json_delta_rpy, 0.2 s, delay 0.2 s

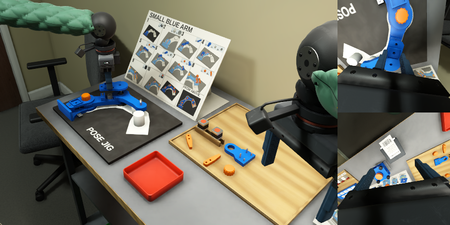R 526 -330 299, 0 0 -100, 32 95 0, 110. L 667 414 103, 0 0 -100, 53 85 0, 34. Base. Camera 160 -435 663, 56 59 -58, 73 -68 1

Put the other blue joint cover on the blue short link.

{"left": {"position": {"x": -0.7, "y": 0.2, "z": -0.5}, "grip": 0.00}}
